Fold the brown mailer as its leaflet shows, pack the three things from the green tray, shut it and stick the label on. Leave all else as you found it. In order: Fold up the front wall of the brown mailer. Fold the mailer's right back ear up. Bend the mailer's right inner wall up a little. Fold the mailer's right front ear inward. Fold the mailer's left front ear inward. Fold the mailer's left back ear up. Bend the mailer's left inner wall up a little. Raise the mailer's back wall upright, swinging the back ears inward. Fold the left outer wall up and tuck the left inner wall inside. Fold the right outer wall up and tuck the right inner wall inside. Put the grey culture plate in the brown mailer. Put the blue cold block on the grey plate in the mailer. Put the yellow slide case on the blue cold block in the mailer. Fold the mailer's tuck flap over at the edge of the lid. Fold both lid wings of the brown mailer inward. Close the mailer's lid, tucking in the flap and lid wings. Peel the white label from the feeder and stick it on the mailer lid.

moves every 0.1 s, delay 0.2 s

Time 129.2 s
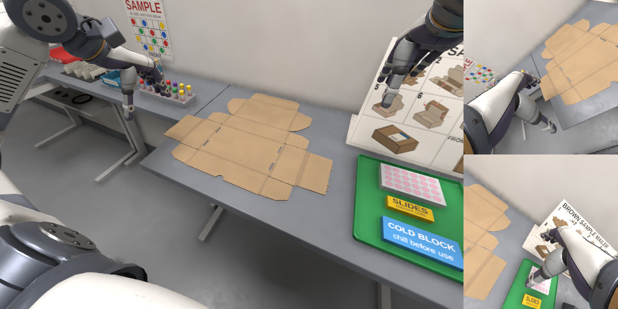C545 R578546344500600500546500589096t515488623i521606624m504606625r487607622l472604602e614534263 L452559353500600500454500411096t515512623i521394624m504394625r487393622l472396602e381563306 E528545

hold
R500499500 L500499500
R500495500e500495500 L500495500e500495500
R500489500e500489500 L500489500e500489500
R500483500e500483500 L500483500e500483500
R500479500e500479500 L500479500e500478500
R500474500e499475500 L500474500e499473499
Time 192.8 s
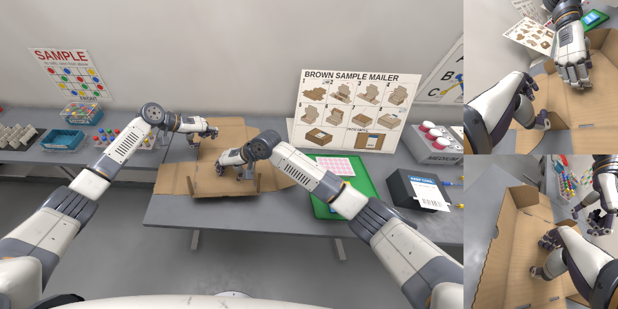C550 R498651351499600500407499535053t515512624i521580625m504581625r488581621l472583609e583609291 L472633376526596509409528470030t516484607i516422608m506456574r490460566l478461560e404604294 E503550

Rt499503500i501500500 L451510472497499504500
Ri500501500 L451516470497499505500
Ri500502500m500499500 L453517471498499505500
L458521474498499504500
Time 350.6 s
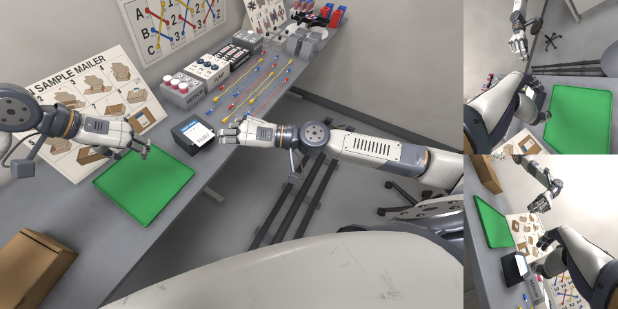C555 R498610342438562548424437482036t515521624i524572625m506572625r490540566l479539559e620587290 L436602322497598520401500484050t515486625i523421625m507421625r490460566l479461559e372582247 E481555

R492496505492513514500t500499500i500500499m500499500
R493497505491513514500t500501500i500501500
R492496505491513514500i500499500
R492496506492513514500i500500501
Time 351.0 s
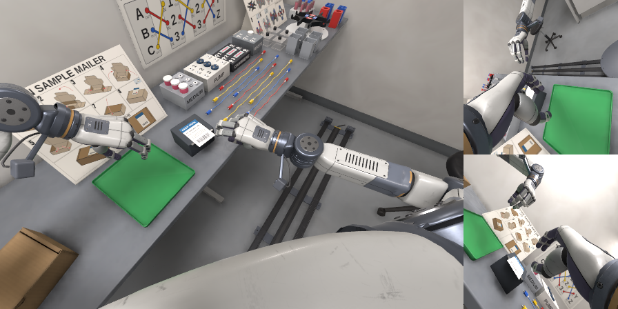C555 R495608344436556553436423503032t515523624i524570625m506571625r490540566l479539559e615600283 L436602322497598520401500484050t515486625i523421625m507421625r490460566l479461559e372582247 E481555

R492496506492513514500i500501500e474536477
R493497505491513514500t500505500i500499500m500497500e472534475
R493497505492512513500t500499500i500499500m500501500e471530477
R495497503495508508500t500503500i500497500m500498500e480520485
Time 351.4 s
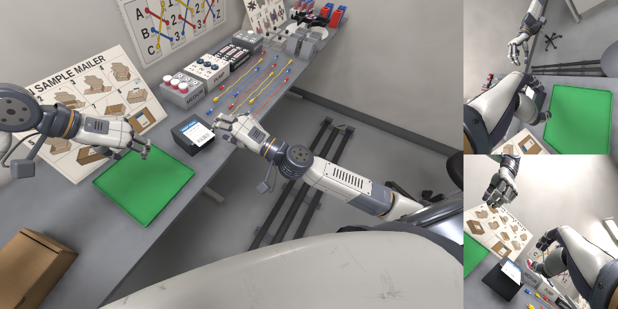C555 R492607347435550558454414523033t515523624i524571625m506571625r490540566l479539559e606613274 L436602322497598520401500484050t515486625i523421625m507421625r490460566l479461559e372582247 E481555

Rt500498500i501500500m500501500e491509494
Ri500501500
R500500500500500500500i500501500
R500500500
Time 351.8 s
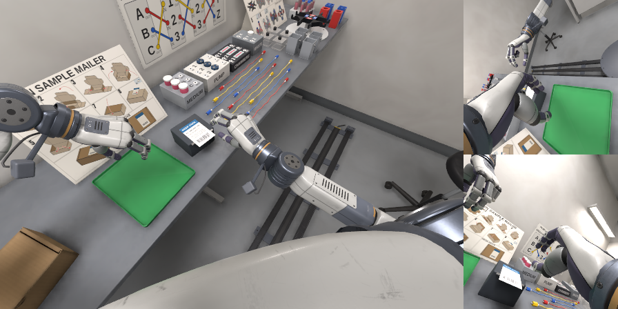C555 R491606348436547561465412532030t515525624i524569625m506569625r490540566l479539559e601618271 L436602322497598520401500484050t515486625i523421625m507421625r490460566l479461559e372582248 E481555

hold
hold
R499500499
hold
R500499499
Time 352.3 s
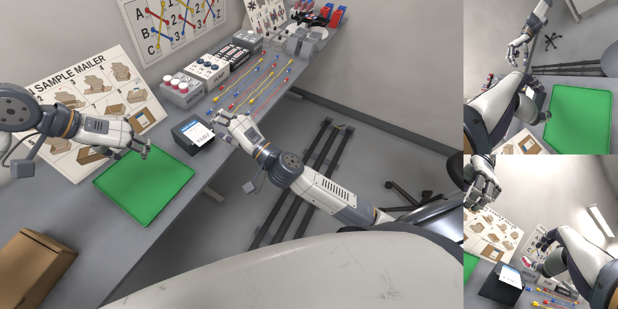C555 R491606348436547561465412532032t515523624i524570626m506570625r490540566l479539559e600618271 L436602322497598520401500484050t515486625i523421625m507421625r490460566l479461559e372582247 E481555

hold
hold
hold
R496516503t500501500
R492532506t499500500i500499500
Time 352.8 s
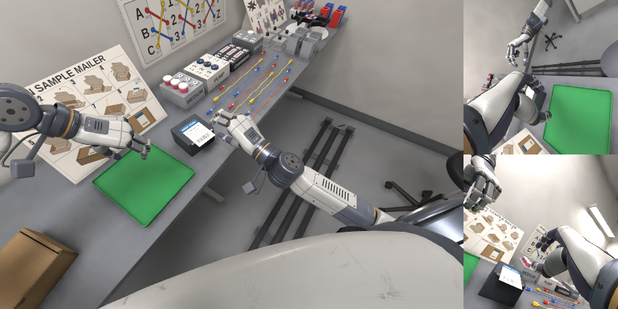C555 R491606348436547561465412532032t515523624i524570626m506570625r490540566l479539559e601618271 L436602322497598520401500484050t515486625i523421625m507421625r490460566l479461559e372582247 E481555

R489544508t500505499i500497499m500498499r500500499l500500499
R490542508t500500501i500499500m500499500r500500501l500500501
R490541507500501500500t500504500i500498500m500498500r500500499l500500499
R490538508t500498501i500501501m500501501r500500501l500500501
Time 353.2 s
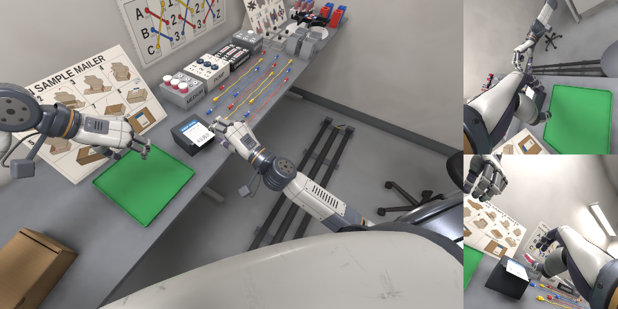C555 R488618350436547561465412532028t515525624i524568625m506569625r490540565l479539559e587627260 L436602322497598520401500484050t515486625i523421625m507421625r490460566l479461559e372582247 E481555

R488530510t500499500m500500501
R486520513t500499500i500499500
R487510512t500506499i500496499m500497499r500500499l500500499
R490504510t500505500i500495500m500495500r499500500l501500500
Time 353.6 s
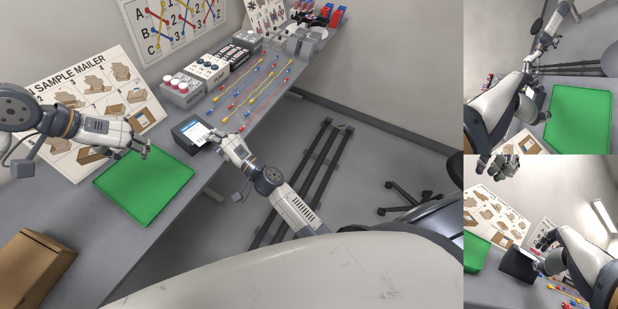C555 R483631354436547561466412532029t515525625i524569626m506569626r490540566l479539560e570633253 L436602322497598520401500484050t515486625i523421625m507421625r490460566l479461559e372582248 E481555

R492500508t500505499i500497499m500497499r500500499
R493500508t500501500i500498500m500497500r500500501l500500501
R495499505t500505499i499497499m500497499r500500499l500500499
Rt500498500i500501500m500501500r500501500l499500500
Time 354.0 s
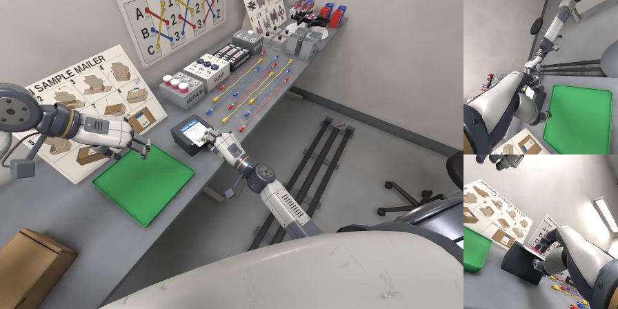C555 R479633357436547561466412532020t515530624i524564625m506565625r490540566l479539559e566634256 L436602322497598520401500484050t515486625i523421625m507421625r490460566l479461559e372582248 E481555

Rt500504499i500498499m500498499r500500499l500500499
Rt500501501i500497501m500496501r500500501l500500501
Ri500497501m500496501
Rt500502501i500497501m500496501
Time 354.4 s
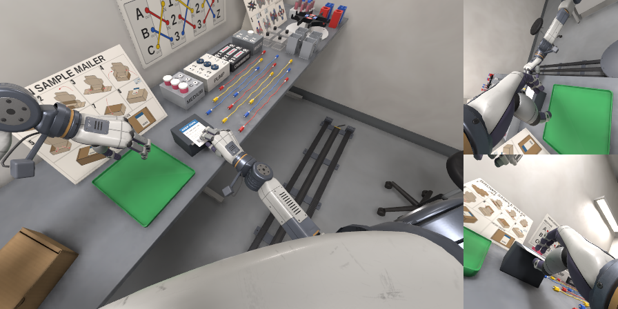C555 R478633358436547561466412532016t515532623i524563625m506564625r490540565l478539559e566634257 L436602322497598520401500484050t515486625i523421625m507421625r490460566l479461559e372582247 E481555

Rt500504500i500494500m500494500
Rt500505500i500494500
Rt500505500i500494500m500494500
Rt500504500i500494499m500494499
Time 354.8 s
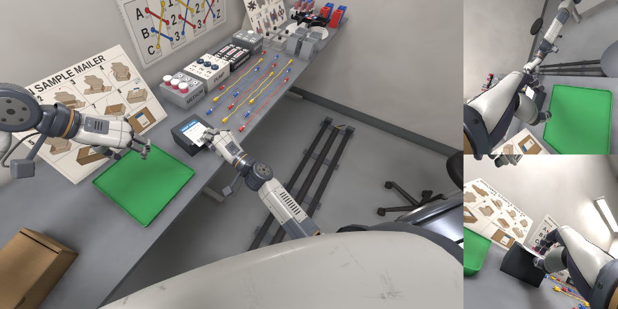C555 R478633358436547561466412532007t515535624i524557626m506557626r490540566l478539560e566634257 L436602322497598520401500484050t515486625i523421625m507421625r490460566l479461559e372582247 E481555

Rt500504500
Rt500505500i500498500m500499500
Rt500505498i499498499m500498499r500500499l501500499
Rt501512495i498495498m500495497r500500497l501500498
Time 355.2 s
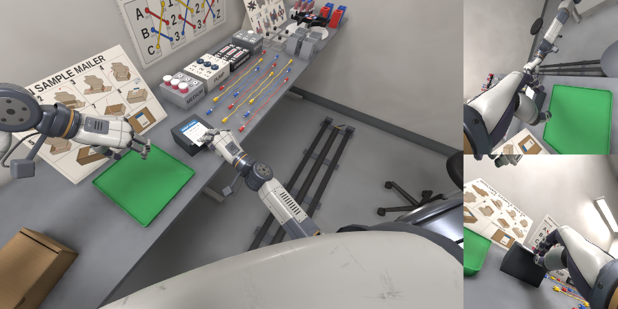C555 R478633358436547561466412532000t515538625i524552626m506552626r490540566l478539560e566634257 L436602322497598520401500484050t515486625i523421625m507421625r490460566l479461559e372582247 E481555

Rt502517492i498491496m499491495l501500497
Rr500500497
R500501500t502516494r500500497l501500497
Rr500500497
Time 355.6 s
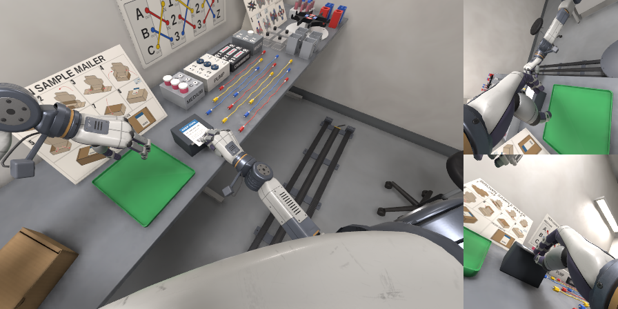C555 R478633358436547561466412532000t515540624i524552625m506552625r490540564l479539558e566634257 L436602322497598520401500484050t515486625i523421625m507421625r490460566l479461559e372582247 E481555

Ri497492497r500500497l500500498
Rr500500497l500500498
hold
R499495501r500501497l500501498
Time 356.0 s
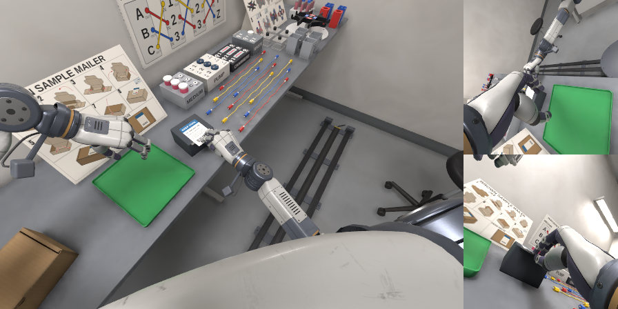C555 R478633358436547561466412532000t515540624i524552625m506552625r490540561l479539555e565634257 L436602322497598520401500484050t515486625i523421625m507421625r490460566l479461559e372582248 E481555

R498485503
R497474504
R496469504r499501499l500501498
R497466503e535483543
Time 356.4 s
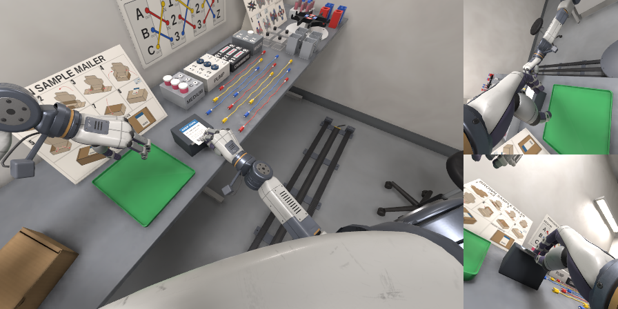C555 R478629359436547561466412532000t515541624i523551625m506551625r490541558l479540553e571633262 L436602322497598520401500484050t515486625i523421625m507421625r490460566l479461559e372582248 E481555

R497463502e533479546
R497461502r500501499l500501499e529475547
R497461503e524473546
R498469503
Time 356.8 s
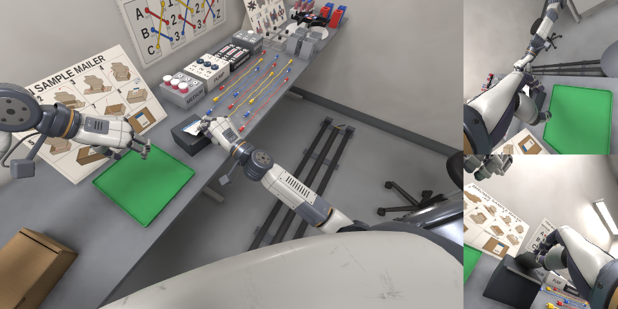C555 R476615360437547561466412532000t515541624i523551625m506551625r490541557l478541551e584625280 L436602322497598520401500484050t515486625i523421625m507421625r490460566l479461559e372582248 E481555

R499483501
hold
hold
hold
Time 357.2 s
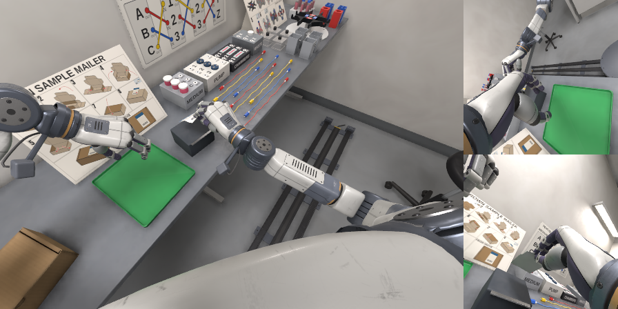C555 R476606361437547561466412533000t515541624i523551625m506551625r490542556l478542551e588619289 L436602322497598520401500484050t515486625i523421625m507421625r490460566l479461559e372582247 E481555

hold
B498503499
B493509496
B488516493
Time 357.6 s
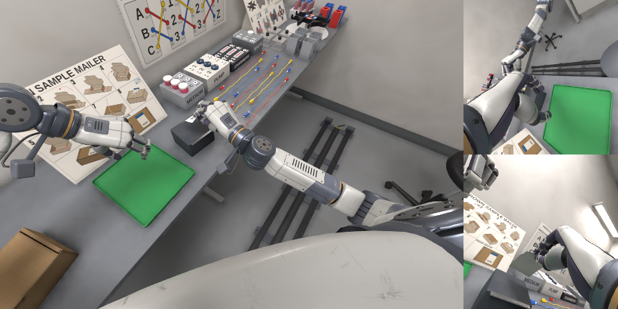C555 R476606361436547561466412532000t515541624i523551625m506551625r490542556l478542551e588619289 L436602322497598520401500484050t515486625i523421625m507421625r490460566l479461559e372582247 E481555

B483523491
R498499498 B479529488
B474534486
B469539483
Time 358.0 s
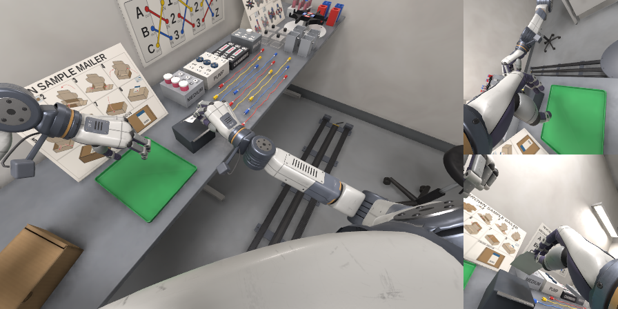C555 R476606361436547561466412532000t515541624i523551625m506551625r490542556l478542551e587619287 L436602322497598520401500484050t515486625i523421625m507421625r490460566l479461559e370582246 E481555

Ri498491496m500493497r500501500 B465544481
B461548479
B458551478
B455553477
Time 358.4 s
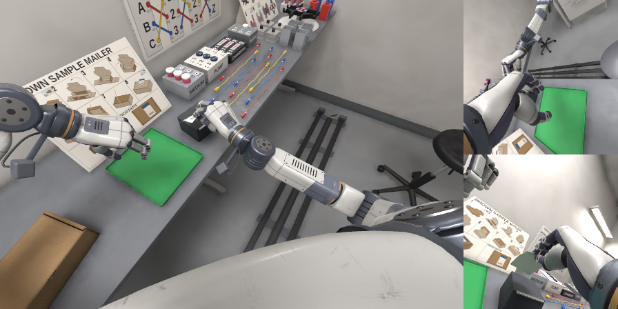C555 R475606361436547561466412532000t515541624i524551625m506551625r490542556l478542551e586619285 L436602322497598520401500484050t515486625i523421625m507421625r490460566l479461559e370582245 E481555

B452554476
B450553476
B449553476
B447553475
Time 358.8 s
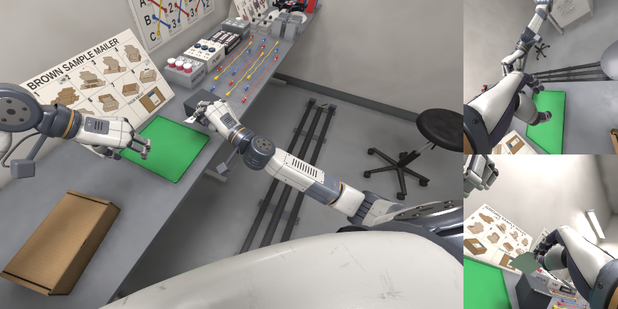C555 R476606361436547561466412532000t515541624i524551625m507551625r490543556l478542551e587619285 L436602322497598520401500484050t515486625i523421625m507421625r490460566l479461559e371582245 E481555

B448551476
B448550476
B450546478
B452542479
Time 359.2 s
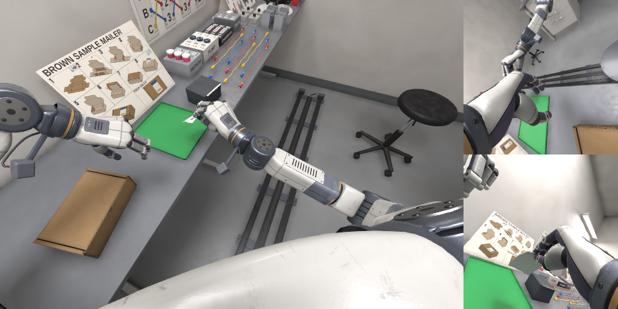C555 R476605361436547561466412532000t515541624i524551625m507551625r490543556l478542551e587619285 L436602322497598520401500484050t515486625i523421625m507421625r490460566l479461559e370582245 E481555

B456537481
B459533482
B464529484
B469525487
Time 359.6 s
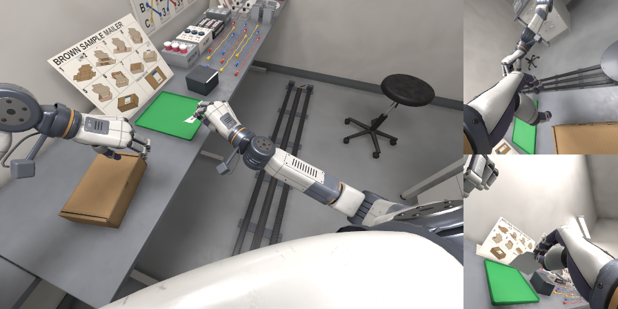C555 R476605361436547561466412532000t515541624i524551625m507551625r490543556l478542550e588619286 L436602322497598520401500484050t515486625i523421625m507421625r490460566l479461559e371582246 E481555

B475519489
B481514492
B488509495
B494504498
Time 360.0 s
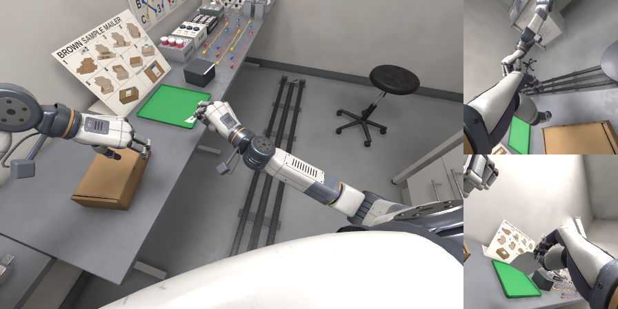C555 R476605361437547561466412532000t515541624i524551625m507551625r490543556l478542550e588619288 L436602322497598521401500484050t515486625i523421625m507421625r490460566l479461559e372582248 E481555

hold
hold
hold
hold
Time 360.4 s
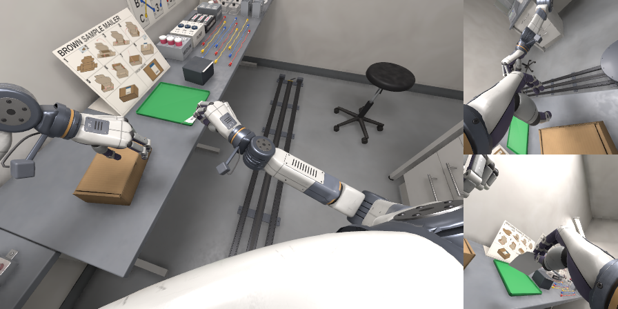C555 R476606361436547561466412532000t515541624i524551625m507551625r490543556l478542550e588619289 L436602322497598520401500484050t515486625i523421625m507421625r490460566l479461559e372582248 E481555

hold
E505499
E525496
E558492
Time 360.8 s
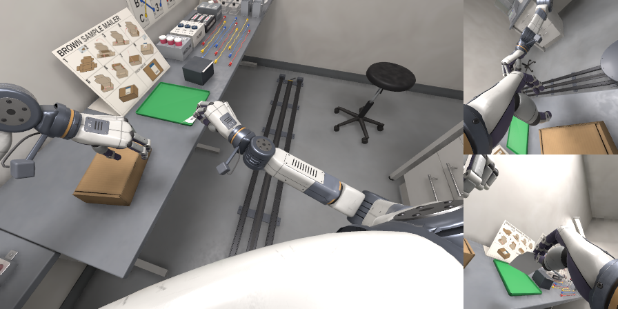C555 R476606361436547561466412532000t515541624i524551625m507551625r490543556l478542550e588619289 L436602322497598520401500484050t515486625i523421625m507421625r490460566l479461559e372582248 E482555

E592487
E617483
Rt502514495i498492497m499492496 E626481
E615483
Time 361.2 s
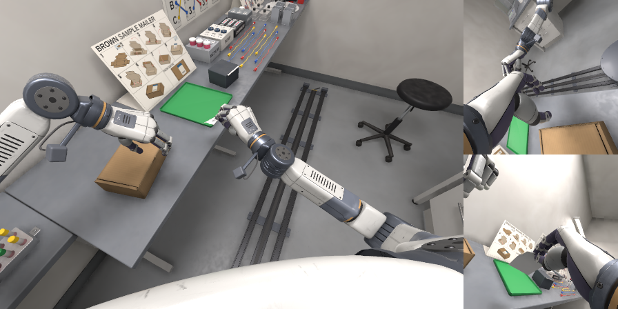C553 R507606363453547574474412540000t515541624i524551625m507551625r490543556l478542550e599620266 L459603334502598521400500508050t515486625i523421625m507421625r490460566l479461559e379583277 E495553

E587487
hold
hold
hold
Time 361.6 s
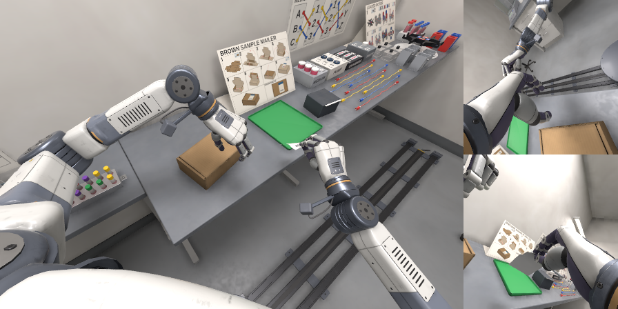C549 R564607345491547588495412547000t515541624i524551625m507551625r490543556l478542550e604621218 L509604341511598518414500552050t515486625i523421625m507421625r490460566l479461559e412584325 E522549

hold
hold
hold
hold
R480501510500494500500 L494501505499492500500t500499500
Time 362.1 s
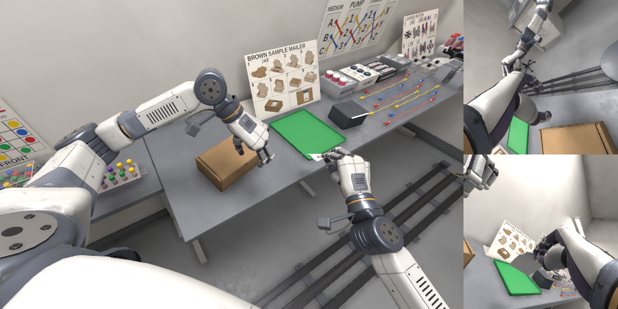C549 R570608342495547588497412547000t515541624i524551625m507551625r490543556l478542550e603621212 L514604340512598517417500556050t515486625i523421625m507421625r490460566l479461559e417584329 E524549

R461502521500487500500t502509497i498494498m499495497 L488502510498484500500t501497500
R448502528500484500500 L484503514497480499500t500499500i500501500
R448502528500483500500t502511496i498493497m499494496 L484503514496480499500t500499500i501500500
R448502526500483500500t502513495 L485502513496479499500i500501500m500501500
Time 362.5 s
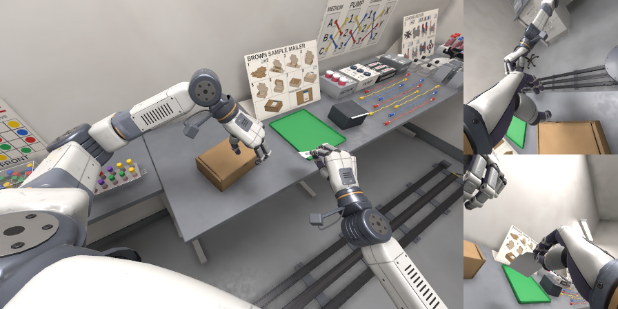C549 R557608348483547587491412546000t516540624i524551626m507551625r490543556l478542550e603621222 L510605343509598517409501541048t515484625i523421625m507421625r490460566l479461559e411583327 E524549

R449502526500483500500t502514494i497492496m499493496 L485502513497479500500t500499500m499500500
R448503527500483500500 L485502513497479500500i500501500m500501500
R448503528500483500500t502514495 L484502514497480500500
R448503528500483500500 L484502514497480500500t500495499i500502500m500502500r500500499l500500499
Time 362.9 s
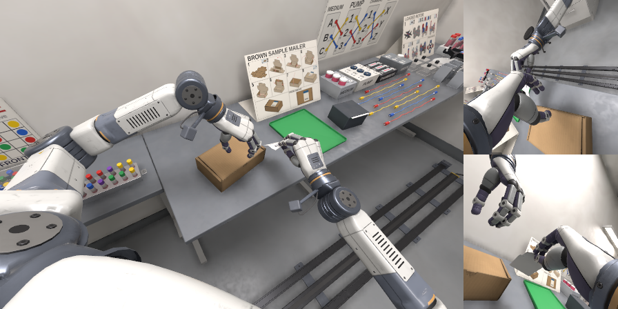C549 R536609359464547581481412543000t515541624i523551625m507551625r490543556l478542550e598619239 L504606349505599514401503514047t515484625i524422625m506421625r490460566l479461559e404582323 E524549

R449502527500484500500 L485503513497480499500t500499500i500501500m500500501r500500501l501500500
R449502527500484500500e468490543 L485502513497479499500t500495500i500503500m500502500r500500499l500500499
R451501525500485500500e467488541 L485503513497479500500t500501500i500501500m500501500r500500501l500500501
R468501517500490500500e477491527 L484502514497480500500t500501500
